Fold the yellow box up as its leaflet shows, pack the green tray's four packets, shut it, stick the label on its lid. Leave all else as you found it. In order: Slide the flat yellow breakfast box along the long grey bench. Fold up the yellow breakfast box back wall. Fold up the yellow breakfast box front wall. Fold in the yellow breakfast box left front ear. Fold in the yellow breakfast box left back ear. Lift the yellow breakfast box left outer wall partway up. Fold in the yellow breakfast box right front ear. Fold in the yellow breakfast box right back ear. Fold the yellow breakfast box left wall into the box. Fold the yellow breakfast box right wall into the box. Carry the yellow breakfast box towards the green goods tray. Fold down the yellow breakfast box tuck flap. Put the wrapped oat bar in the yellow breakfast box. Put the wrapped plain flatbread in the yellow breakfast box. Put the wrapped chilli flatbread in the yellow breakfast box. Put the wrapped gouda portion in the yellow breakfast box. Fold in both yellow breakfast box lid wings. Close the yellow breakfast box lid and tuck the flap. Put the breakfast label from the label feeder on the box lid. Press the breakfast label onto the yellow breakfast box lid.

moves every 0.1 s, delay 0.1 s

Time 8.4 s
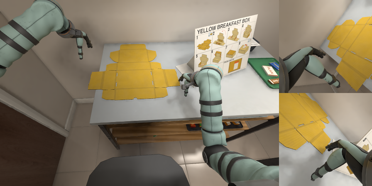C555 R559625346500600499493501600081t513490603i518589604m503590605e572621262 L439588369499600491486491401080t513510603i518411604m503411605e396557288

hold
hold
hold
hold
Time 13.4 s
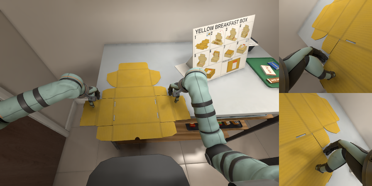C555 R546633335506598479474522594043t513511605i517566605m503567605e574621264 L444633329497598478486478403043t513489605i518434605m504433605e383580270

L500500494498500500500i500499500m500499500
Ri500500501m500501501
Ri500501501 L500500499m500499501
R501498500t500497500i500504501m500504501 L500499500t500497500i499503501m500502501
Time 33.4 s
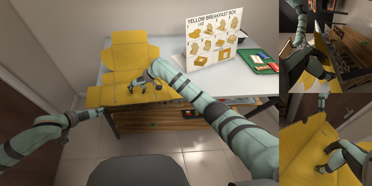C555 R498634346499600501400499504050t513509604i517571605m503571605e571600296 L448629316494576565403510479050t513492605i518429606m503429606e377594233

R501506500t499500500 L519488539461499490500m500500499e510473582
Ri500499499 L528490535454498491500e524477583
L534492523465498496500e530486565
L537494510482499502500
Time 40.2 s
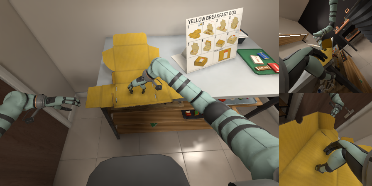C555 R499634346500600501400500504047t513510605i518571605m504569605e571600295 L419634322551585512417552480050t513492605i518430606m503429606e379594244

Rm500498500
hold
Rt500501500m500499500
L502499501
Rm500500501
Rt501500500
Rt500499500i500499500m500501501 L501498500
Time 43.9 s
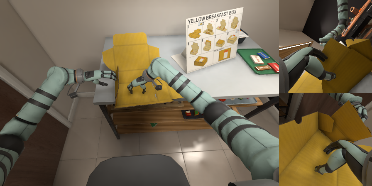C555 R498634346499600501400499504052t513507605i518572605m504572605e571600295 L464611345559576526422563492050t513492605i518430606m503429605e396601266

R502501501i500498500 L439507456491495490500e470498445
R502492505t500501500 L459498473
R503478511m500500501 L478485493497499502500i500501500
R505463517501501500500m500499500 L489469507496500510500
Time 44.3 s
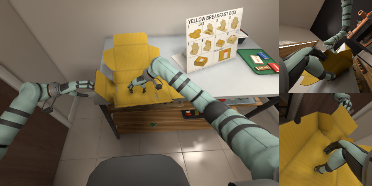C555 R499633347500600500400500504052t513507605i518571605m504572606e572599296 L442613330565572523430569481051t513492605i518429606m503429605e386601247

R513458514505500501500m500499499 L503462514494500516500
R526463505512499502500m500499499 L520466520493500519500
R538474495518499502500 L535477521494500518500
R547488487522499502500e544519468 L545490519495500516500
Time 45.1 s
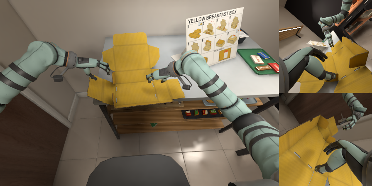C555 R524614347494591542400494500050t513508605i518571605m504571605e596601281 L461599344527596509408529472050t513492605i518430606m503429605e387577276

R549506480521499502500e524518435 L549507517496500514500
R547511478518499501500e518513435 L547512516496500513500
R542518476514499501500e512509438 L539522513497499511500
R536526475508500501500 L526536508498500507500
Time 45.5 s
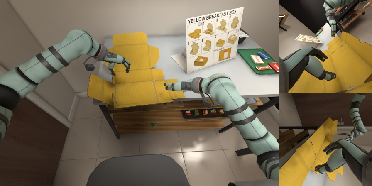C555 R545616339490572568401491496050t513508605i518571605m504571605e608608253 L481603352507600502405507471050t513492605i518430606m503429605e405571294

R527526478503500500500 L514545504499500503500
R518521484 L505549500500500501500
R510513490 L500545499
R503505495 L499533499
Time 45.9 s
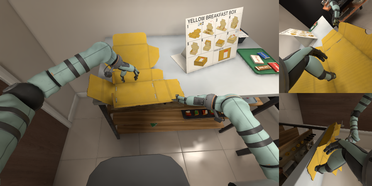C555 R558628330489567573401490494050t513508605i518571605m504571605e610609233 L488624355500600499404499470050t513492605i518430606m503429605e416580296

L500520498
hold
hold
hold
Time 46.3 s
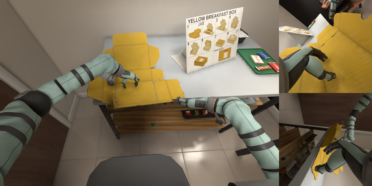C555 R559629329489567573401490494050t513508605i518571605m504571605e610609233 L488631354500600500404500470050t513492605i518430606m503429605e418583295

L499499499
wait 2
R499498499 L498498498
hold
L498499498
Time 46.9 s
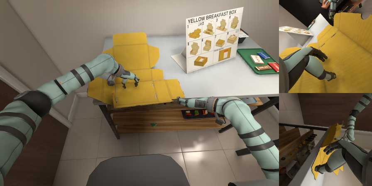C555 R559629329489567573401490494050t513508605i518571605m504571605e610609233 L488631354500600500404500470050t513492605i518430606m503429605e417583295

hold
hold
R493507488501500500500 L500507499
R485513479 L501514499500499500500
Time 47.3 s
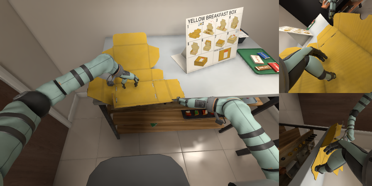C555 R559629329489567573401490494050t513508605i518571605m504571605e610609233 L488631354500600500404500470050t513492605i518430606m503429605e417583295

R476508483501500500500e483513487 L501510498
R471500493e482514500 Li500499500
R479492506499500500500 Lm501500500
R489486517495500500500 Li501499500
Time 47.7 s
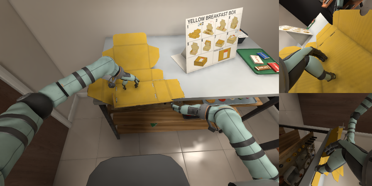C555 R550632324489566574401491494050t513508605i518571605m504571605e604614229 L488634355500600500405500469050t511492604i517430605m503429605e418585295

R489482527483499501500 Lt502500500
R483481532471500501500 Lt502499500i501498500
R481484527467501500500e505473579 Lm500500501
R480489518468501499500m499501500e497473567 Lm500499501
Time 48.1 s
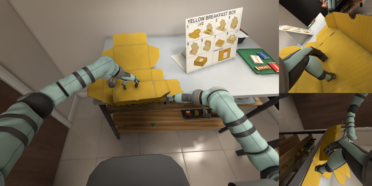C555 R543627334489582556401489496050t513508605i518571605m504570605e607609252 L488634355500600500405500469050t512493604i518431605m504430605e418585295

R480491512469501498500e491473558 Lt502498500i500497500
R479493511471501498500m499502500
R473495505478501496500 Lt502498500i500497500
R467498497486501493500 Lm500498501
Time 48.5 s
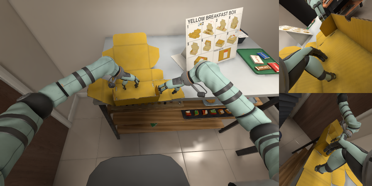C555 R535624339491599513400491503050t513508605i518571605m503570605e603598278 L488634355500600500405500470050t512493604i518430605m504430605e418585295

R467502489494501492500 Lt503497500
R471506484498500493500 Li500497501
R479509482500500496500m500499500
R487510484i500502500
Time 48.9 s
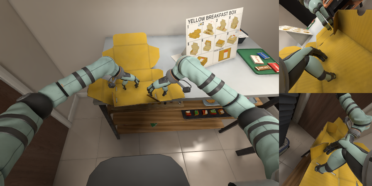C555 R522625335503600500400503504050t513508605i518570605m503571605e596595288 L489634354500600500405500470050t512492604i518429605m504429605e418585294

R494507489 Lm499499501
R499502497 Lt502498501
R506494507
R512487516500500501500 Li500498500
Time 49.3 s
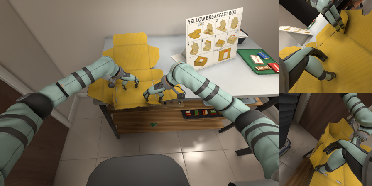C555 R519629330504600500400504505050t513508605i517570605m503571605e595597286 L488634354501600500405501470050t513492604i518429606m503429605e418585294

R521486520500500505500e507495500 Lt501499500
R529489519501500508500i501500500e511499492 Lt501499500i500499499
R532495510507500507500e517505482
R530498504512500506500i500499500
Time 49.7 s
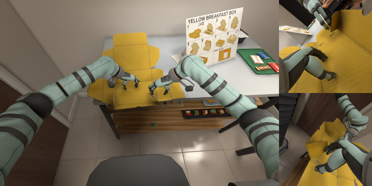C555 R527624338497600501400497504050t513508605i518571605m503571605e598595286 L489634354500600500405500470050t513491605i518429606m503429605e419585295

R520498505506504504500 Li500501500
R511497511496510503500
R508495521489517504500
R509493529485522505500
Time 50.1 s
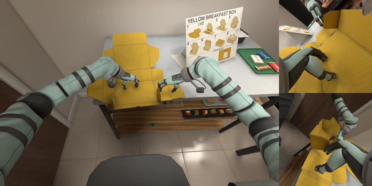C555 R536623341490599508401489511050t513508605i518571605m503571605e603597280 L488634354500600500405500470050t513492605i518429605m503430605e418585295

R511493531483524506500
R512493531483525506500
R513493531483526506500 Lt501498500
R512496532483525507500
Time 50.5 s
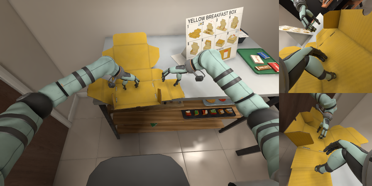C555 R541620354481597488413488547050t513508605i518571605m503571605e602592286 L488634354500600500405500470050t513492605i518429605m503430605e418585295

R511506534483523507500 Lm500497501
R509516533484520507500 Lt500498500
R506518525489514505500 Lm500497502
R502517518494509504500
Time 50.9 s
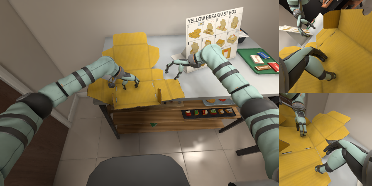C555 R546623368463589473435496576050t513508605i518571605m503571605e596588293 L488634354500600500405500470050t513492604i518429605m503430605e418585295

R496518517496506503500 Lm500497502
R490520517496505503500
R480513509497504502500
R474503499
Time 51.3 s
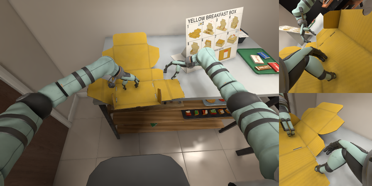C555 R544631376455584470443499582050t513508605i518571605m503571605e585588299 L488634354500600500405501470050t513492604i518429605m503430605e418585294

R482492491503498498500
R494484485506494495500 Lm500496501
R498480478510488492500
R494480472514481489500
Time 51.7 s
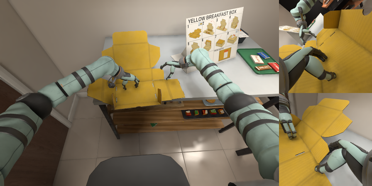C555 R538629373458586471441498581050t513508605i517571605m503571605e587590297 L489634354501600500405501470050t513492604i518429605m504430605e418585294

R484483473518472486500 Lt499498500
R474486478520465485500
R464492487518465486500
R460499497515469488500i501501500
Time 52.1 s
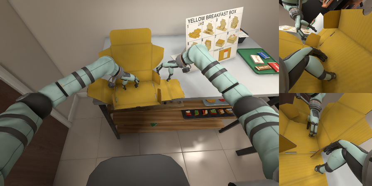C555 R532622363486598485414495551050t513508605i517570605m503571605e591589295 L488634354500600500405500469050t513492604i518429605m504430605e418585294

R463506504510478491500
R469510509505488494500m501502500
R478513511502495497500
R486513509
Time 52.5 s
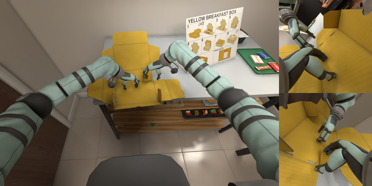C555 R518625364503600499402503519050t513508605i518571605m503569605e579587302 L489634354500600500405500469050t513492604i518429605m504429605e418585294

R493508506m500502500
R499502502
R506492495500501501500
R514484490500502501500 Lt498499500m500496502
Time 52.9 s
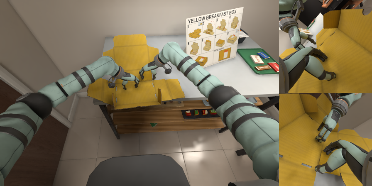C555 R514629367504600500402504518050t513508605i518571605m504570605e573587304 L489634354500600500405500469050t513492604i518429605m504429605e418585294

R524484488498505503500
R532487488495510505500
R535491494491519508500
R533496500488523510500m500499500
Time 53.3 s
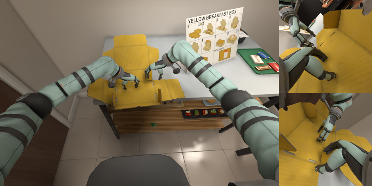C555 R523623362499600497404500526051t513508605i518571605m504572605e585588299 L489634354501600500405501469050t513491604i518429605m504429605e418585294

R521499501491516507500
Lt498500500
hold
R499499500
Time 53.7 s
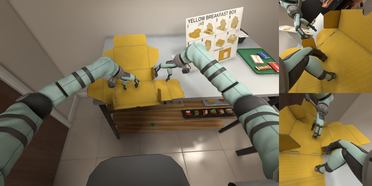C555 R532622362487598487412495548050t513508605i518571605m504571605e592589295 L488634354501600500405501469050t513492604i518429605m503430605e418585294

hold
hold
R500500500
R500500501
hold
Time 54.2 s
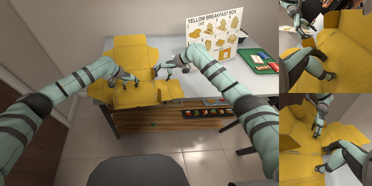C555 R532622362488598487412495548050t513508605i518571605m504571605e592589295 L488634354501600500405501469050t513492604i518429605m503430605e418585294

R500499500
hold
Lm500495501
R501495500t500504499i500495500m500495500 L499499499
R502487500t500509499i500490500m500490500 L499489499
R502475500501498500500t500504500i500497500m500498500 L500473499t500500501
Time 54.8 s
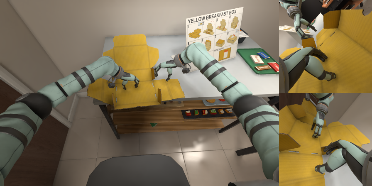C555 R532621362488598487412495548049t513509605i518570605m504570605e592588295 L488634354500600500405500469050t512492604i518429605m503428606e418585294

R501463500502495499500t501517497i499488498m500494499 L500456497500500500500t501500500m500502499
R496464500504489498500t499502500i500497500m500497500 L502453487502498497500m500504499
R487477501507481497500t499501500i500498500m500499500 L506462472504494493500
R481489503510476497500t500513497i500491498m500494499 L509477461506491489500
